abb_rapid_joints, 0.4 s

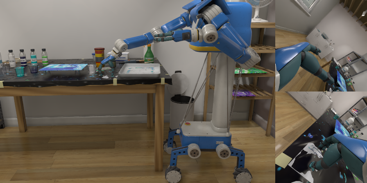R joints 65 -1 -49 36 21 -57 52, 721 78 777, 0 0 -100, 100 1 0, 61, tips 15 9 124, 21 85 126, 4 84 125. L joints -38 24 56 135 93 -44 62, 348 465 1069, 78 -62 -3, -61 -78 14, 96, tips 15 12 123, 21 -106 124, 4 -106 125. Torso joints 576. Base. Camera 408 1709 1149, 6 -95 -29, -100 -6 -1
T_ROB_R: MoveAbsJ [65.4,-0.9,-49.5,36.1,21.5,-57.4,52.1], vmax, fine, tool0;
T_ROB_R: g_MoveTo 60.8;
T_ROB_R: Set_thumb [15.2,8.5,124.0];
T_ROB_R: Set_index [21.5,84.7,125.6];
T_ROB_R: Set_middle [3.8,84.1,125.0];
T_ROB_L: MoveAbsJ [-37.7,24.3,55.9,135.4,93.0,-44.2,62.4], vmax, fine, tool0;
T_ROB_L: g_MoveTo 96.0;
T_ROB_L: Set_thumb [15.2,11.9,123.1];
T_ROB_L: Set_index [21.2,-105.6,124.3];
T_ROB_L: Set_middle [4.1,-106.2,125.3];
Set_torso [576.2];
Set_base [0.0,0.0,0.0];

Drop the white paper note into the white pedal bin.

T_ROB_R: MoveAbsJ [65.5,-1.9,-49.5,33.7,21.4,-55.7,51.9], vmax, fine, tool0;
T_ROB_R: g_MoveTo 60.9;
T_ROB_R: Set_thumb [15.4,8.8,124.0];
T_ROB_R: Set_index [22.2,85.4,126.0];
T_ROB_R: Set_middle [3.9,84.2,124.9];
T_ROB_L: MoveAbsJ [-37.7,24.4,55.8,135.3,92.9,-44.2,62.5], vmax, fine, tool0;
Set_base [-0.1,0.0,0.0];
